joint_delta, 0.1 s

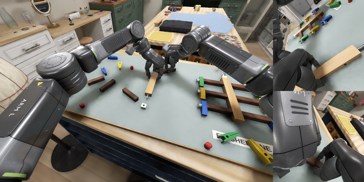R joints 98 23 -78 69 71 -66 23, 680 -81 33, 0 0 -100, 91 41 0, 6, tips 15 32 124, 15 61 125, 6 44 64, -10 41 57, -21 40 52. L joints 103 9 -86 45 123 -79 -66, 608 -7 33, 0 0 -100, 17 99 0, 14, tips 15 -26 124, 15 -66 125, 7 -45 63, -10 -43 56, -22 -41 51. Torso joints 187. Base. Camera 160 12 390, 69 11 -72, 14 -99 -2

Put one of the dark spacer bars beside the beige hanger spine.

R500500500500500500500494t501517494i503483494m500501499r500500500l500501499 L498492502481505488495501t500501500i500499500m500501500r500501500l501500500 B500500500
